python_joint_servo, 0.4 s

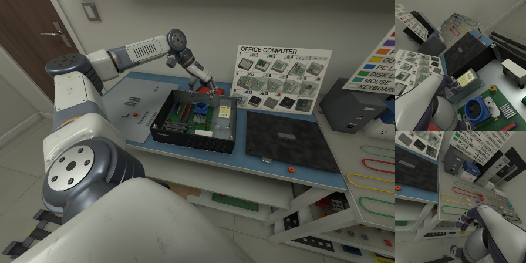R joints 121 78 -103 139 75 -79 63, 423 -268 186, 0 0 -100, 100 0 0, 37, tips 15 20 124, 24 73 125, 6 73 125, -10 40 66, -22 39 60. L joints 103 82 -99 91 120 -69 -51, 503 429 140, 1 0 -100, -55 83 -1, 66, tips 15 -6 124, 23 -88 126, 6 -87 125, -10 -40 66, -21 -39 60. Torso joints 596. Base. Head 45 48. Camera 105 56 506, 47 48 -74, 71 -70 0
right.servo_j([2.105, 1.353, -1.792, 2.424, 1.305, -1.377, 1.099])
right.gripper.move(0.037)
right.move_thumb(0.015, 0.020, 0.124)
right.move_index(0.024, 0.073, 0.125)
right.move_middle(0.006, 0.073, 0.125)
right.move_ring(-0.010, 0.040, 0.066)
right.move_little(-0.022, 0.039, 0.060)
left.servo_j([1.802, 1.424, -1.725, 1.590, 2.100, -1.206, -0.896])
left.gripper.move(0.066)
left.move_thumb(0.015, -0.006, 0.124)
left.move_index(0.023, -0.088, 0.126)
left.move_middle(0.006, -0.087, 0.125)
left.move_ring(-0.010, -0.040, 0.066)
left.move_little(-0.021, -0.039, 0.060)
torso.move(0.596)
base.move(0.000, 0.000, 0.000)
head.move(0.789, 0.837)

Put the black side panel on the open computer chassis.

right.servo_j([2.106, 1.354, -1.791, 2.426, 1.306, -1.378, 1.099])
right.move_ring(-0.010, 0.040, 0.065)
right.move_little(-0.021, 0.039, 0.059)
left.servo_j([1.808, 1.425, -1.718, 1.593, 2.098, -1.219, -0.887])
left.move_index(0.023, -0.087, 0.126)
left.move_middle(0.006, -0.088, 0.125)
left.move_little(-0.022, -0.039, 0.060)
base.move(-0.001, 0.000, 0.001)
head.move(0.787, 0.837)
